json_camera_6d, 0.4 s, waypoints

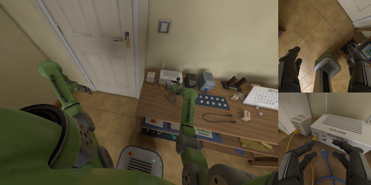R 275 -71 836, -23 -34 91, 96 -21 16, 43, tips 18 -29 146, 18 30 147, -18 30 147, -18 -30 146. L -417 27 654, 2 54 84, 85 -45 27, 126, tips 18 74 147, 18 -74 147, -18 -74 147, -18 74 147. Base. Camera 705, 0 -60 -80
{"right": {"position": [0.275, -0.071, 0.836], "rotation": [-0.142, -0.917, -0.373, 0.963, -0.215, 0.161], "gripper": 0.043, "thumb": [0.018, -0.029, 0.146], "index": [0.018, 0.030, 0.147], "middle": [-0.018, 0.030, 0.147], "ring": [-0.018, -0.030, 0.146]}, "left": {"position": [-0.417, 0.027, 0.654], "rotation": [-0.520, -0.716, 0.466, 0.854, -0.447, 0.266], "gripper": 0.126, "thumb": [0.018, 0.074, 0.147], "index": [0.018, -0.074, 0.147], "middle": [-0.018, -0.074, 0.147], "ring": [-0.018, 0.074, 0.147]}, "base": [0.000, 0.000, 0.000]}

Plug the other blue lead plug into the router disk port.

{"right": {"position": [0.280, -0.047, 0.868], "rotation": [-0.133, -0.873, -0.470, 0.951, -0.246, 0.187], "gripper": 0.023, "thumb": [0.018, -0.019, 0.146], "index": [0.018, 0.017, 0.145], "middle": [-0.018, 0.017, 0.145], "ring": [-0.018, -0.018, 0.145]}, "left": {"position": [-0.417, 0.027, 0.654], "rotation": [-0.520, -0.716, 0.465, 0.854, -0.447, 0.267], "gripper": 0.126, "thumb": [0.018, 0.074, 0.147], "index": [0.018, -0.074, 0.147], "middle": [-0.018, -0.074, 0.147], "ring": [-0.018, 0.074, 0.147]}, "base": [0.000, 0.000, 0.000]}
